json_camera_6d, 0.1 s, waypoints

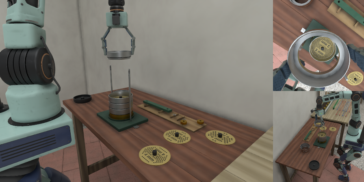R -86 -186 835, 2 96 28, 100 -1 -5, 119. Base. Camera 373, -2 -96 -27
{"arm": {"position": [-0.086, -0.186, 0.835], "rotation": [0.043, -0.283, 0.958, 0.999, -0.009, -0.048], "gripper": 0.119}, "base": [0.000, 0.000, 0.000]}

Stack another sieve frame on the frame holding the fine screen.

{"arm": {"position": [-0.083, -0.165, 0.805], "rotation": [0.045, -0.275, 0.960, 0.999, -0.008, -0.049], "gripper": 0.109}, "base": [-0.001, 0.000, 0.000]}
